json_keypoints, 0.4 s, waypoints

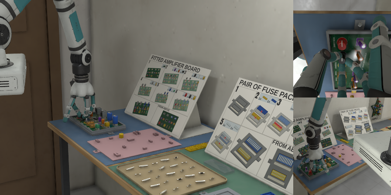R 385 347 34, 0 0 -100, 82 -57 0, 11, tips 0 -14 145, 100 -33 140, 8 11 145, -8 11 146, -94 -30 144. Base. Camera 228 -1583 650, 21 94 -27, 98 -22 0
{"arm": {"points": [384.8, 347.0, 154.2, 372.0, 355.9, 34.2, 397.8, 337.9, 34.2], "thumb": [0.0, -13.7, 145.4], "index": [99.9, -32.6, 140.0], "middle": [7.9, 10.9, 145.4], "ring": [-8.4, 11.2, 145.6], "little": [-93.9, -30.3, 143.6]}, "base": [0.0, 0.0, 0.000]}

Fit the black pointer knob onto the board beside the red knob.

{"arm": {"points": [384.2, 347.1, 147.0, 376.0, 352.8, 27.0, 392.5, 341.2, 27.0], "thumb": [0.0, 6.6, 132.2], "index": [99.8, -32.5, 140.4], "middle": [-3.7, -3.7, 134.1], "ring": [3.4, -4.6, 133.1], "little": [-93.8, -30.2, 143.7]}, "base": [0.2, 0.1, 0.000]}
